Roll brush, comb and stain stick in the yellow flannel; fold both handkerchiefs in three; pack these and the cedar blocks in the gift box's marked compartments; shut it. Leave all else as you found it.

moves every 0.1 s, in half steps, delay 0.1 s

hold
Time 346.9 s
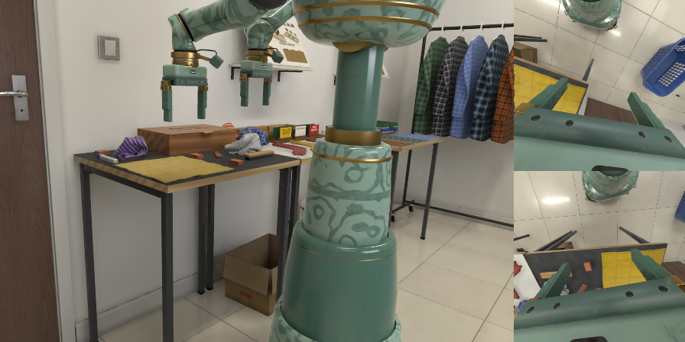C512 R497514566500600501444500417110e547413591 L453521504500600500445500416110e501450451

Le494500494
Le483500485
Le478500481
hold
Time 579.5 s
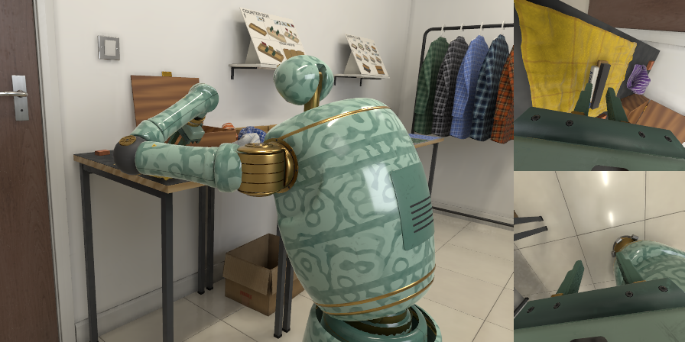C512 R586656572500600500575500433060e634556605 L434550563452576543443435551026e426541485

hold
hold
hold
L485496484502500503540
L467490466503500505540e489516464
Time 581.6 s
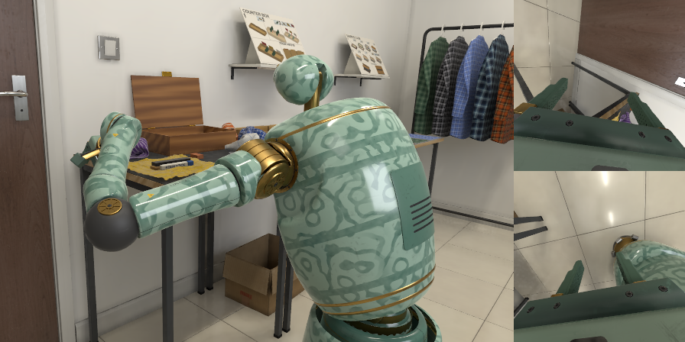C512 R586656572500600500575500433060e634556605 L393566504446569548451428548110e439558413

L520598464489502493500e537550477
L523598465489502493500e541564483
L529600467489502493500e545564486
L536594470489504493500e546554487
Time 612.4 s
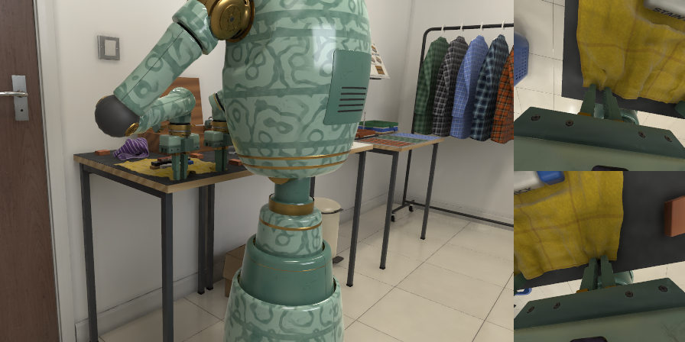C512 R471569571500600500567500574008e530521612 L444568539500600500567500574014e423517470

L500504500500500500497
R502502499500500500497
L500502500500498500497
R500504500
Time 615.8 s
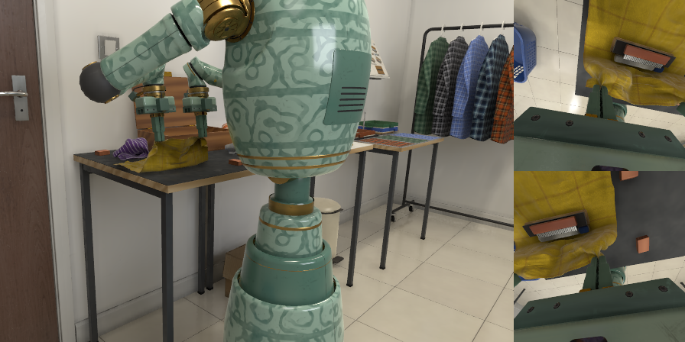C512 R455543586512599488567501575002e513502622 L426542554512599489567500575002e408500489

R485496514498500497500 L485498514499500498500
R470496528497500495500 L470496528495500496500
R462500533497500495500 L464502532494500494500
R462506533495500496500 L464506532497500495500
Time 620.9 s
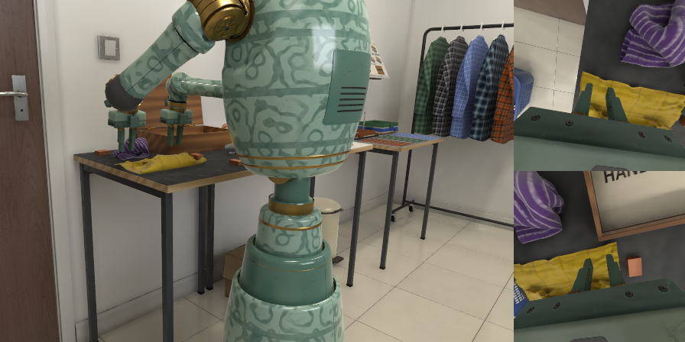C512 R425557617490599509566500575025e503500613 L391556581490599509567500575026e416506506

hold
R497512502 L498512501
R493526507 L496528505
R490532511 L494534506
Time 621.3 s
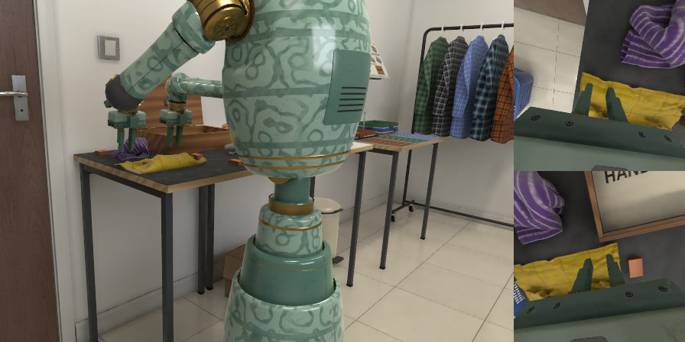C512 R424558617490599509566500575025e502500612 L391557581490599509567500575026e416506506

R491532508 L493532504
R494532506 L497532502
R497530502 L500530500
R498518501 L500518500
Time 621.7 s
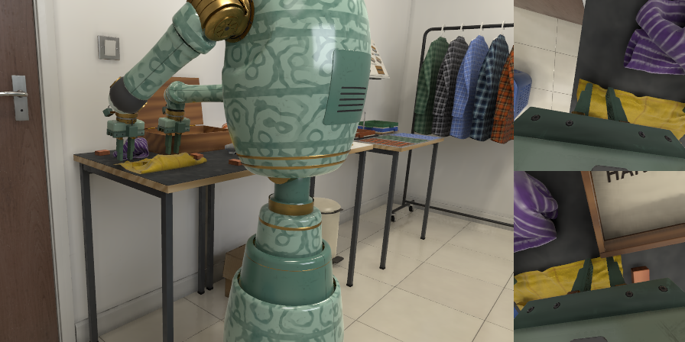C512 R422565619491599509566500575025e499500609 L390564582490599509567500575026e418507508

hold
hold
R502500499
hold
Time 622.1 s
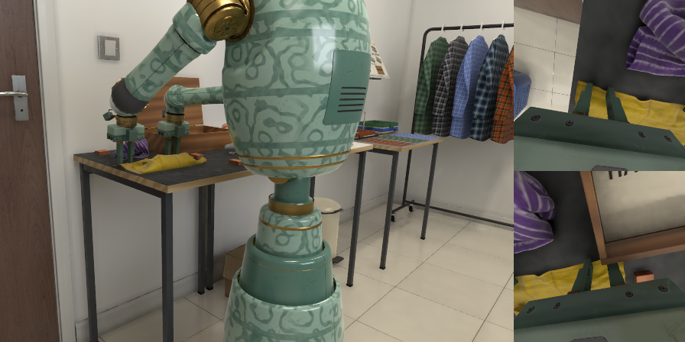C512 R422568619490599509566500575025e499500608 L390567582490599509567500575026e419507509

R500502500 L502502499
L500504500
R500502500 L500504500
L500504500
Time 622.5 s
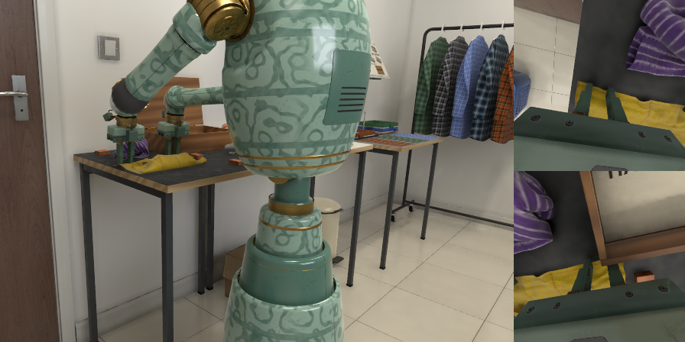C512 R422568619490599509566500575025e498500608 L390567582490599509567500575026e419508509

R500502500
R500504500
R498504497 L504506502
R493504493 L506504506
R492504491 L510504508
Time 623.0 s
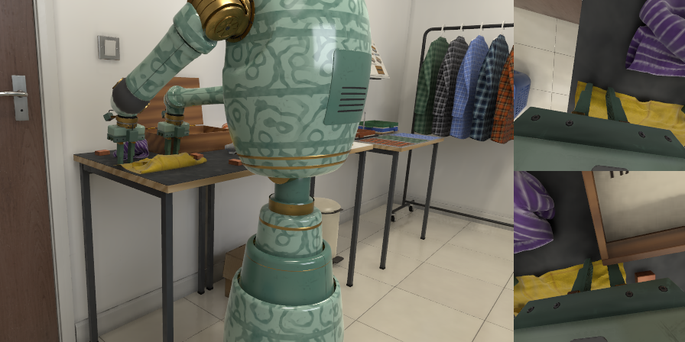C512 R422568619490599509566500575025e498500607 L390567583490599509567500575026e419507509

R492504491 L511504510
R492504491 L508504509
R496504493 L506504506
R498504497
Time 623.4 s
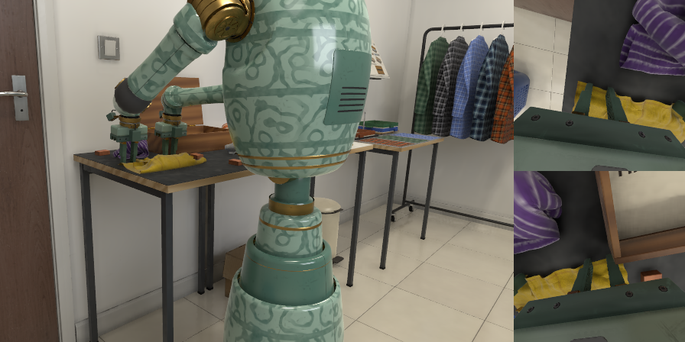C512 R420568617490599509566500575025e496498605 L392567584490599509567500575026e420507511

hold
hold
R500504500500500500494 L501504502500500500494
hold
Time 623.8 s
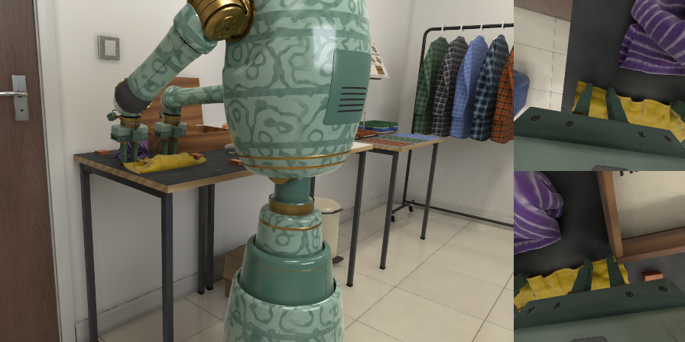C512 R420568617490599509566500575025e495498604 L392567585490599509567500575026e420507511

R502504499500500500494 L500506500500500500494
hold
R500504500500500500494 L501504497500500500495
hold
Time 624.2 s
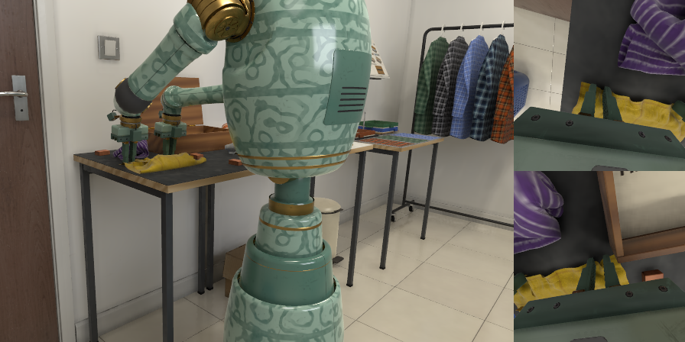C512 R420568616490599509566500575009e496498605 L392567585490599509566500575007e420507511

R500504500500502500497 L499504498500500500497
hold
R502504499500500500497
L500506500
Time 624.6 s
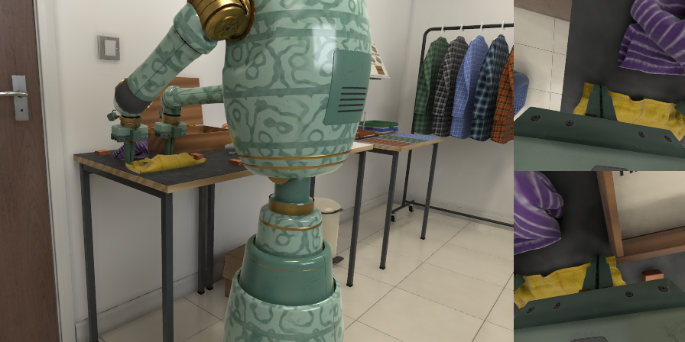C512 R420568617490599509567500575001e495498604 L392567585490599509566500575002e420508511

L500506500500500500497
R501504502500500500504 L499504498
hold
L500504500500500500504
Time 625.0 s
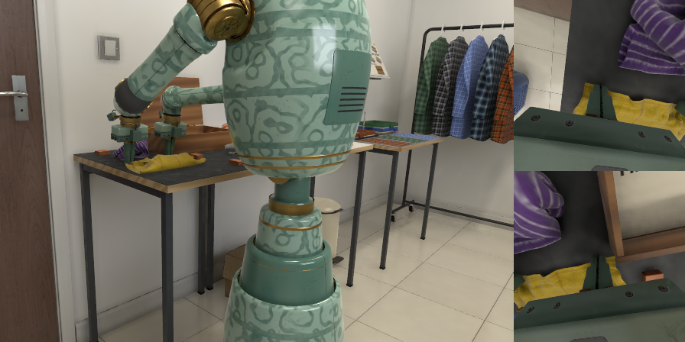C512 R420568617490599509566500575002e496498605 L392567585490599509566499575002e420508511

hold
L499506498
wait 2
R503496501501500502500 L501496497501502502500
R504484500502500503500 L501486494503502505500
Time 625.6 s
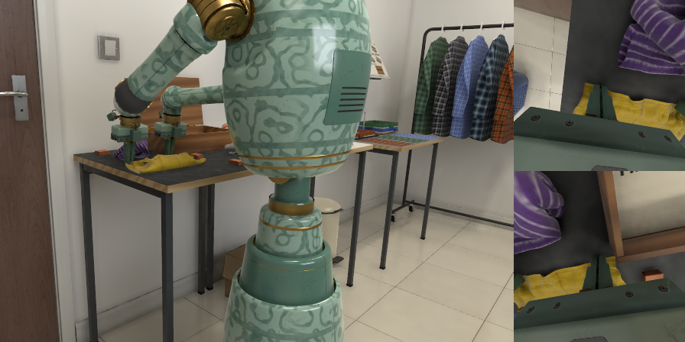C512 R420568617490599509566500575002e496498605 L392567585490599510566499575002e420508511

R508470497504502507500 L503470493505500508500
R513460494507502507500 L506460491506500510500
R516460492511500510500 L509460487509500511500
R516462488513500513500 L511462488513500513500
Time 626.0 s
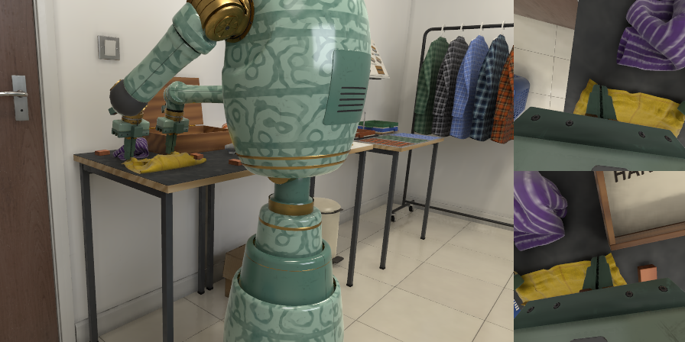C512 R421562616485598513567500574002e501502610 L393562583484598513567501574002e418509506

R516464485512500516500 L515464486514500515500
R520466483512500516500 L518464484514500515500
R522470482514500515500 L522468482514500515500
R522472479514500515500 L521472480514500515500
